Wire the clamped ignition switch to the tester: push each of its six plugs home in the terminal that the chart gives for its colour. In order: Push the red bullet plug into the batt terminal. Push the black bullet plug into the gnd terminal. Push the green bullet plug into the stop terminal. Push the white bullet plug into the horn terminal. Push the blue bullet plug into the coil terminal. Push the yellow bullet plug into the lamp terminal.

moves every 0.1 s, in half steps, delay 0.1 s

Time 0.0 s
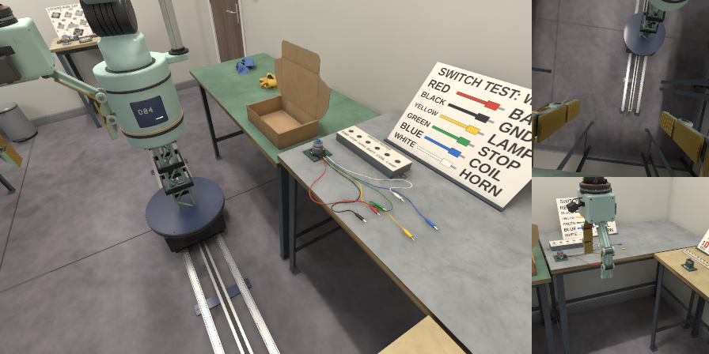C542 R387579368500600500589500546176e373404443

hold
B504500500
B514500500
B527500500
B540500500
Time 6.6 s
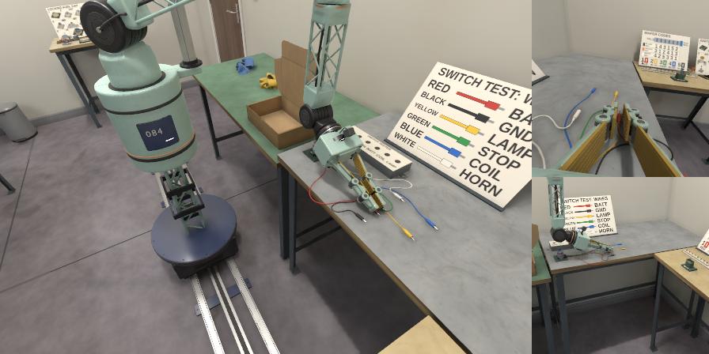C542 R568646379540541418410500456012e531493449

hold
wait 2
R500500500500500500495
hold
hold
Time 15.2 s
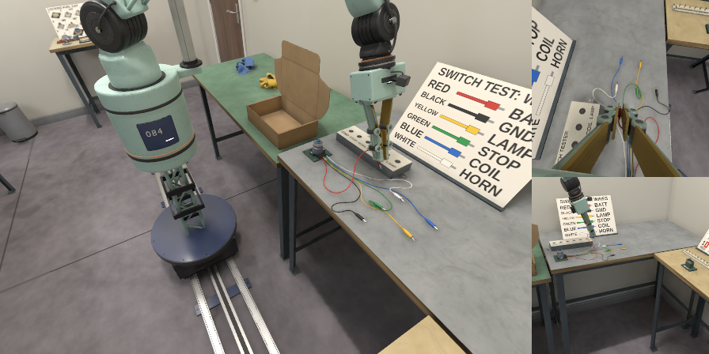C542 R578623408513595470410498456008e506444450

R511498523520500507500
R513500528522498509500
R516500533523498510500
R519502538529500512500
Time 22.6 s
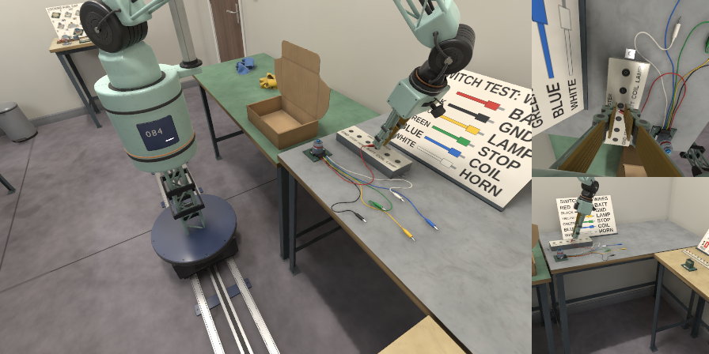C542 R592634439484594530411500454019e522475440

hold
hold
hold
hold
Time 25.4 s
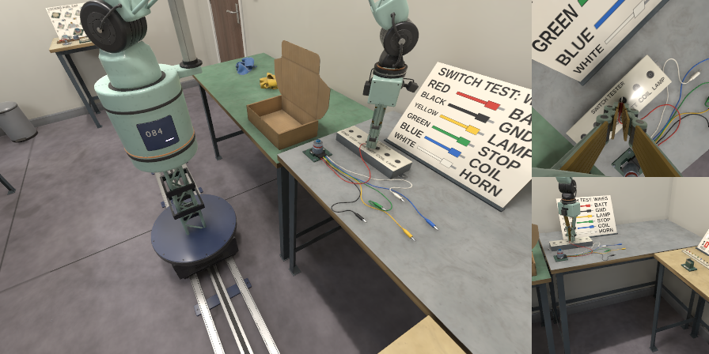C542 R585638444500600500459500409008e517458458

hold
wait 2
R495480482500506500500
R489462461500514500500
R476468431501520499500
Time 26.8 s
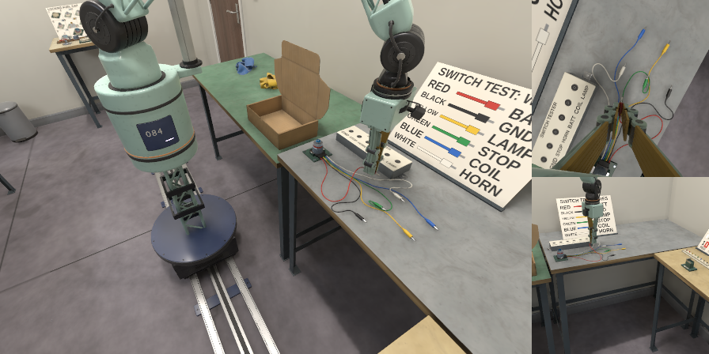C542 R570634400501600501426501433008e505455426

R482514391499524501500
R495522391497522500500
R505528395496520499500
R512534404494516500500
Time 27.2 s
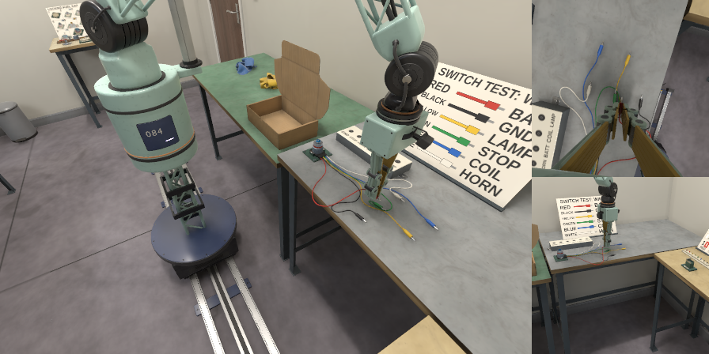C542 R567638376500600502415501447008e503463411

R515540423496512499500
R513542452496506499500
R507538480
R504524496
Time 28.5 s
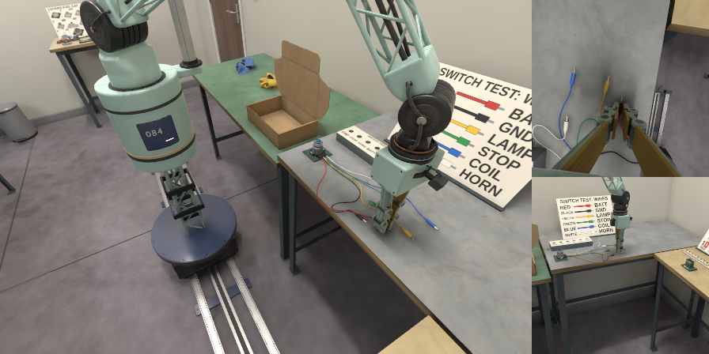C542 R570648362500600500411500453013e505474404

hold
hold
hold
hold
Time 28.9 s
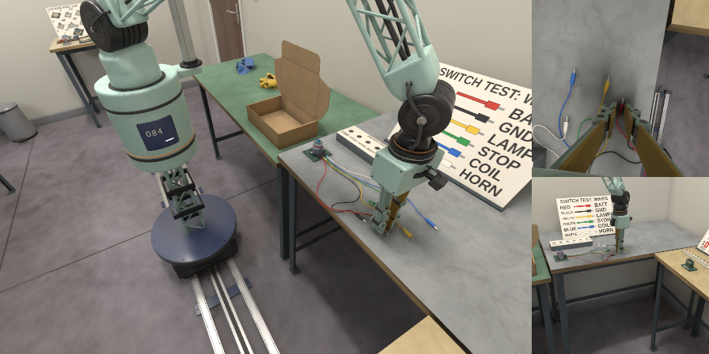C542 R570648362500600500411500453019e505474404

hold
hold
R500496500491500495500
R499494499481500491500
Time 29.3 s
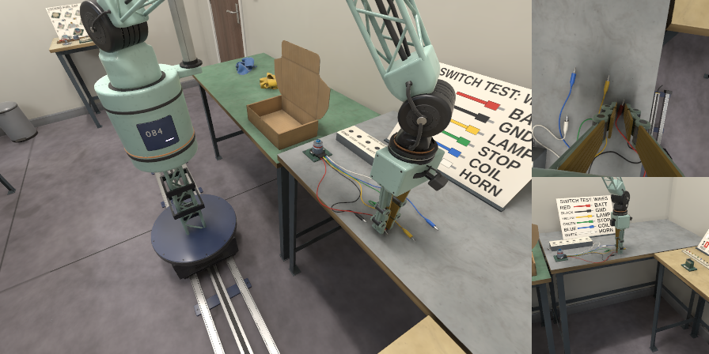C542 R570648362500600499411500454019e504473405

R497492503477500487500
R499494501474500487500
R497494503475500489500
R500492503480500490500
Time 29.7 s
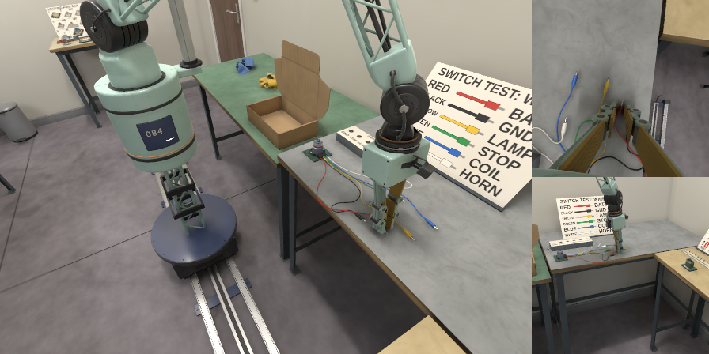C542 R569647362509598483411500454019e504466411

R502496504483500493500
R500500503486500495500
R499498501487500497500
R499496501488500495500
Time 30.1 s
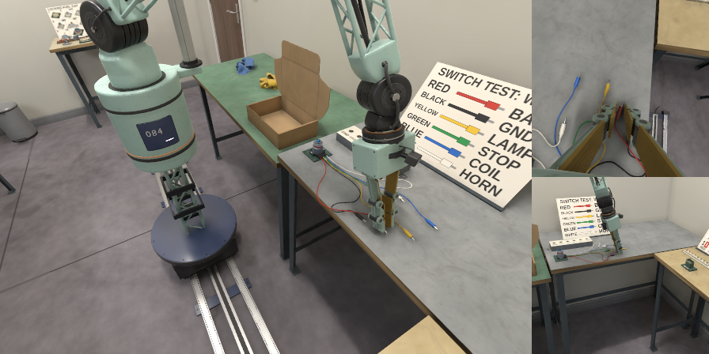C542 R569646362514595472411500453019e505464415

R500498506491500495500
R500500503490500496500
R497500500488500495500
R500500503488500495500
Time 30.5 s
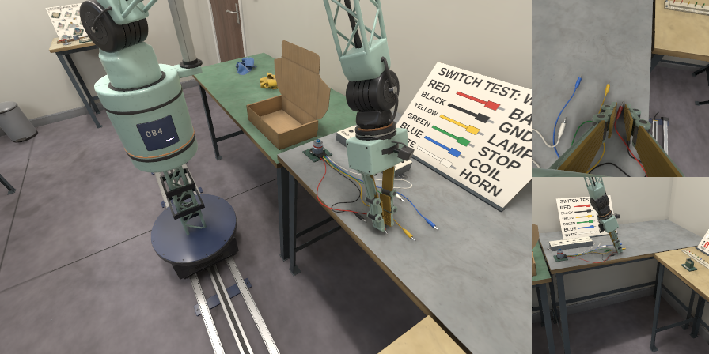C542 R569646363518592465412500453019e506463418

R499500501487502494500
R501500501485502492500
R499500501481500491500
R500498503478500489500
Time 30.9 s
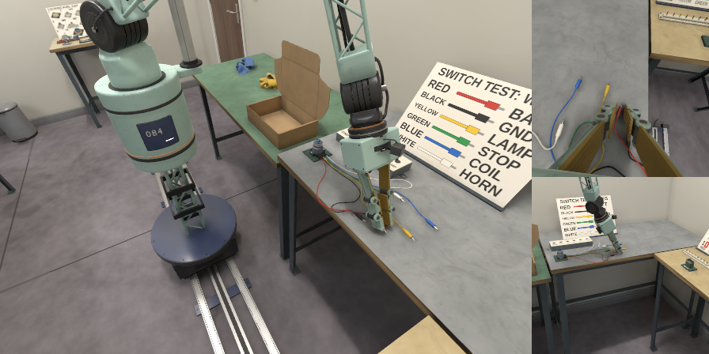C542 R569646363522587457411500454019e508464421

R500500506475500486500
R499502504471500485500
R499502504466500484500
R499504504463500481500
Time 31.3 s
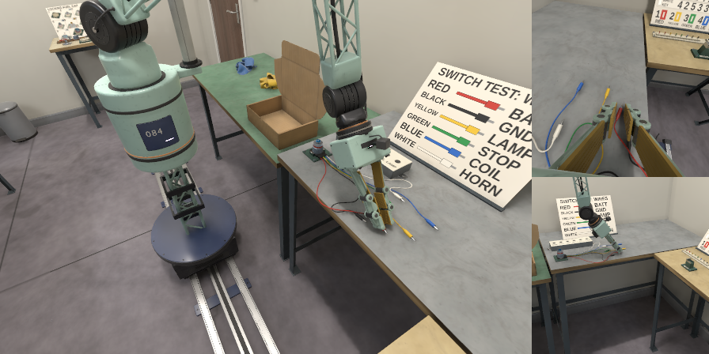C542 R569646364531576442412501453019e514469426

R499504504463502481500
R497506503462502483500
R497506503462502483500
R496508504468500485500
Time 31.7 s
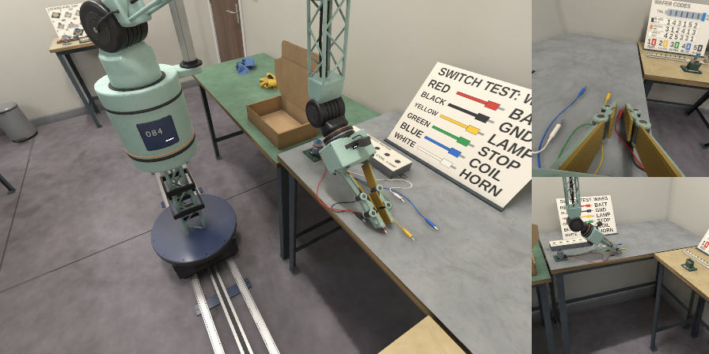C542 R569646365540555427412501453019e523484432

R495510503474502487500
R496506502483502493500
R497504500
R497502497
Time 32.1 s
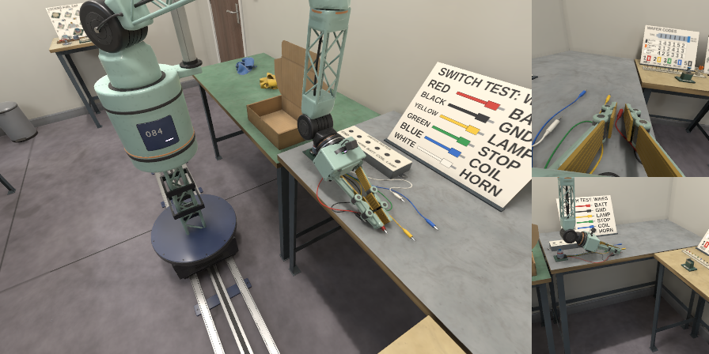C542 R568647366543542420412501453019e528494435

hold
hold
hold
R500500497
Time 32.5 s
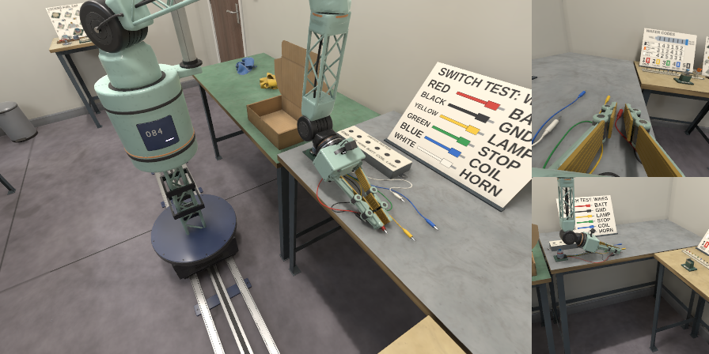C542 R568648366543541419412500453019e528495435

hold
hold
hold
R497500503
R496500504
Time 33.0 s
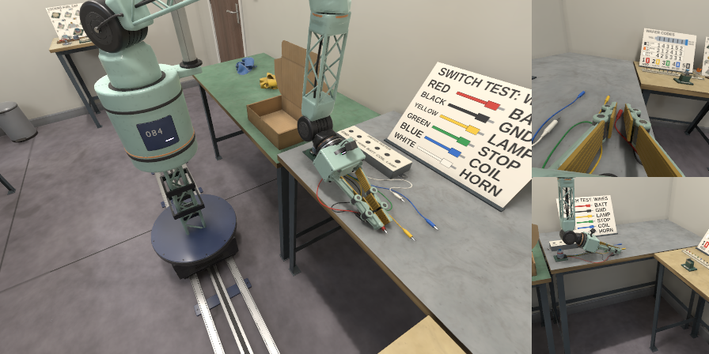C542 R568648366543541419412500453019e528495435

hold
hold
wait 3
R501500501
hold
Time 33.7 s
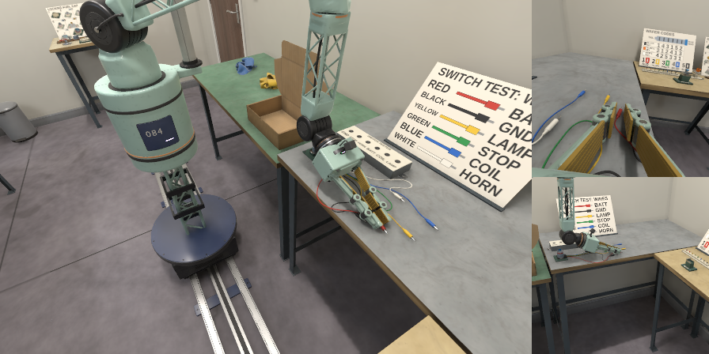C542 R568648366543541419412500453019e528495435

hold
hold
R499500501500500500481
hold
R500500500
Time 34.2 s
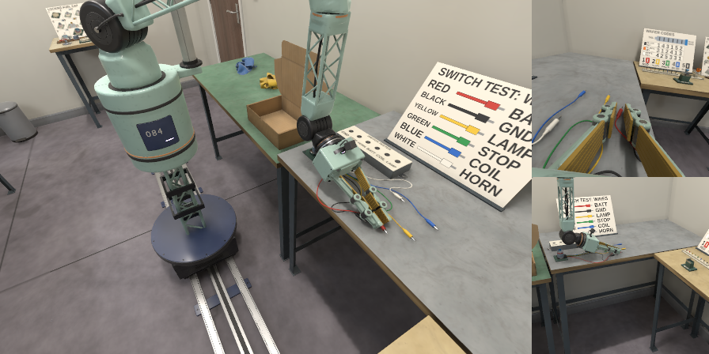C542 R568648366543541419412500453019e528495435

hold
hold
hold
hold
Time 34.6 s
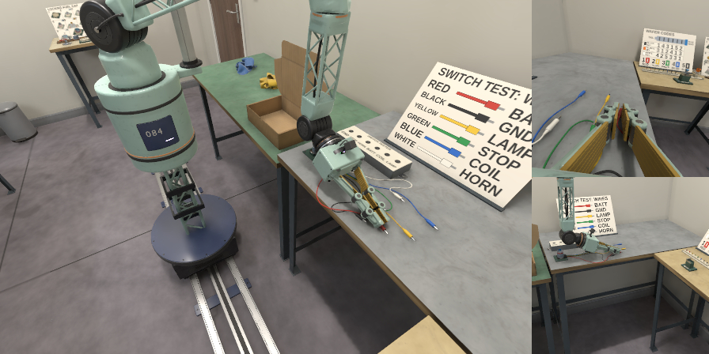C542 R568648366543541419412500453008e528495435

hold
R502476507507500504500
R505454515515500508500
R509446532525500514500
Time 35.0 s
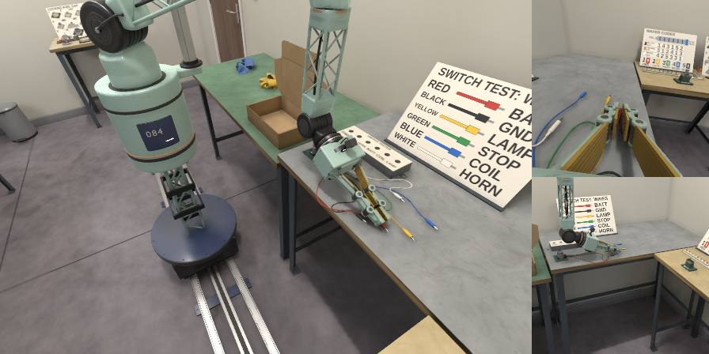C542 R568643368542544421412500453008e526487436

R514452547532502518500
R518456556535502520500
R518456558538500520500
R518460556538500520500
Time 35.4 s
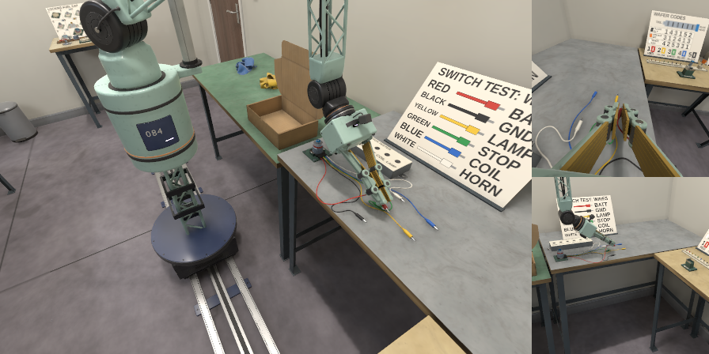C542 R571634378535565433411500454008e517463443

R516462554537500519500
R519470548534500516500
R515478540529498512500
R515484534525498511500
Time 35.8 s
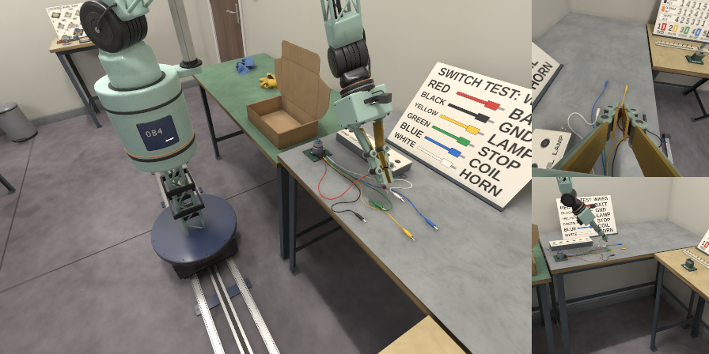C542 R574627389526582448411499454008e509450446

R513486530522500509500
R510490528519500509500
R510492525516498506500
R509492524516498506500
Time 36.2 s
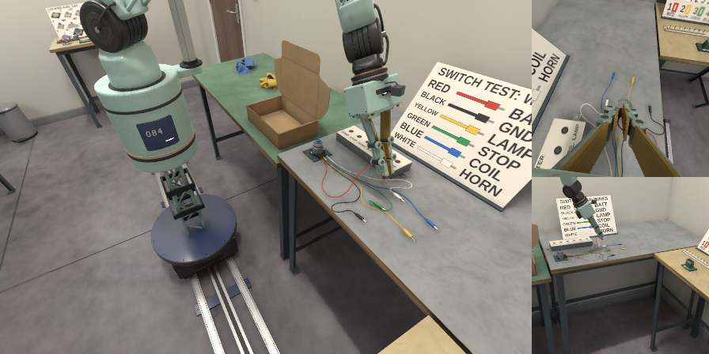C542 R577625395521589459411499454008e506446446

R510492522515500508500
R509494524515500508500
R510498525516500506500
R510498525516500506500
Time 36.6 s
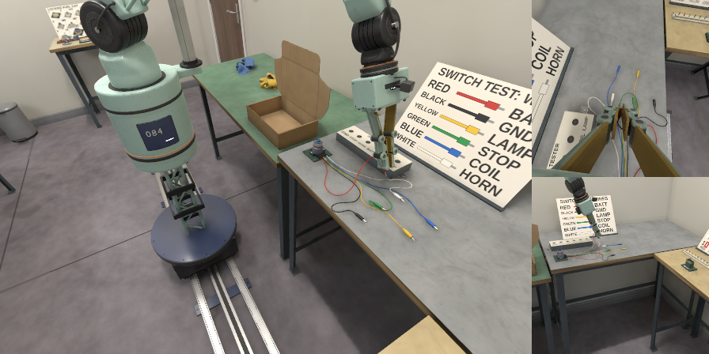C542 R579624400516593468411499454008e505445445

R510498525516500506500
R507498528516500509500
R511498533519500509500
R514500539522500511500
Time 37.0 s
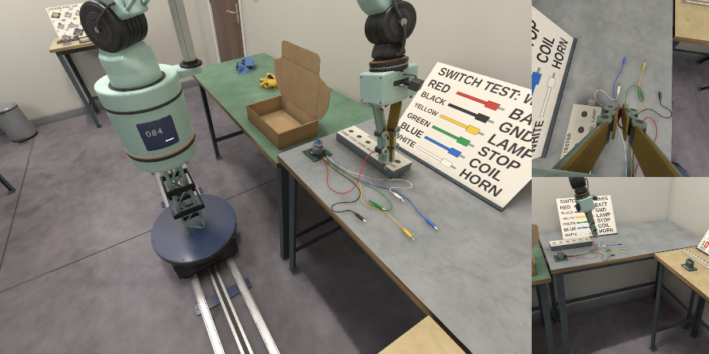C542 R581623406511597478411500454008e505445445

R514502542525500511500
R517502550531500514500
R521502558535500515500
R522506562536498516500
